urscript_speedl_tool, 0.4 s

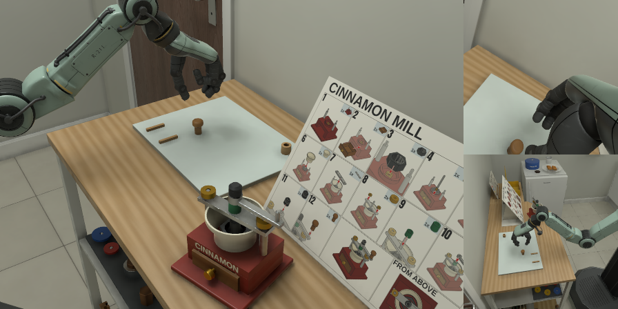R -87 537 1087, 0 100 0, 91 0 41, 36, tips 20 28 148, 31 84 150, 8 84 150, -13 49 79. Base. Camera 668, 0 55 83, 100 0 0

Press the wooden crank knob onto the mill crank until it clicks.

speedl(in_tool([0.002, -0.002, 0.015, 0.00, 0.00, 0.00]), a=5)
rq_move(175)
set_thumb([0.000, 0.000, 0.000])
set_index([0.000, 0.000, 0.000])
set_middle([0.000, 0.000, 0.000])
set_ring([0.000, 0.000, 0.000])
set_base([0.000, 0.000, 0.000])
